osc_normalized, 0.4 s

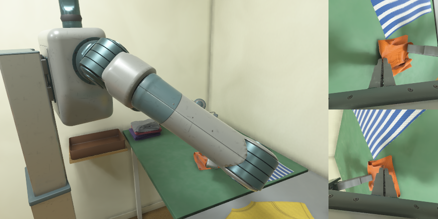R 583 -154 811, 50 49 -72, -61 -39 -69, 2. L 612 -55 799, -23 -43 -87, -42 -77 49, 3. Base. Camera -124 -812 1414, 52 79 -33, 83 -55 -3

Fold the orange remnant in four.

[0.001, 0.022, 0.000, -0.003, 0.005, 0.003, 1.00, -0.003, -0.011, 0.002, -0.005, 0.002, -0.003, 1.00, 0.000, 0.000, 0.000]
